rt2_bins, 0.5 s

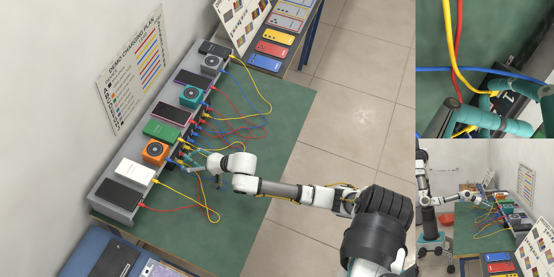R 661 -341 31, 82 4 -57, 57 2 82, 38, tips 0 53 154, 11 5 198, -10 5 198. Base. Camera 223 308 1385, 25 -49 -83, -90 -44 -1

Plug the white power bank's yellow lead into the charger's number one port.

0 134 130 131 129 129 123 222 128 128 128 128 128 128 127 129 129 128 128 128
